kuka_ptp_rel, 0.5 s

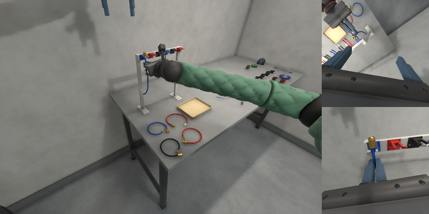R joints 85 19 -83 105 -163 39 62, 807 272 324, 64 76 -14, 77 -63 12, 6. L joints 141 44 -125 82 123 -99 30, 798 378 540, 0 0 -100, 0 100 0, 110. Torso joints 599. Camera 148 26 573, 77 20 -60, 25 -97 0

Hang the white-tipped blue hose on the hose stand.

R: PTP_REL {A1 -0.25, A2 -0.07, A3 0.15, A4 0.07, A5 -0.61, A6 0.06, A7 -0.02}
R: GRIP(23.8)
